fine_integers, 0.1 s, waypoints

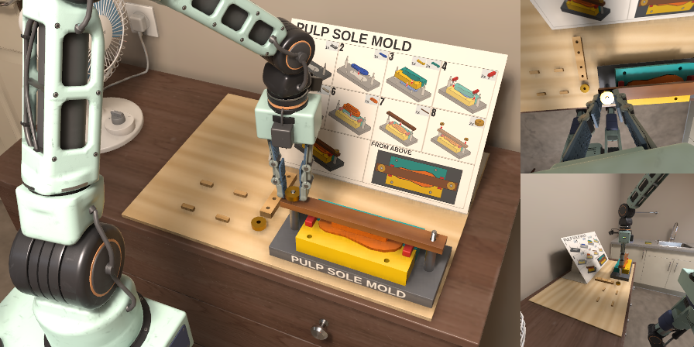R 413 -136 140, 0 0 -100, 15 -99 0, 27. Base. Camera -317 -475 896, 65 36 -67, 42 -90 -8
41323,-13591,13998,-31303,-2352,-27,2707,0,0,0

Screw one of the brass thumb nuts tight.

41351,-13574,14079,-29589,10524,80,1924,76,54,1
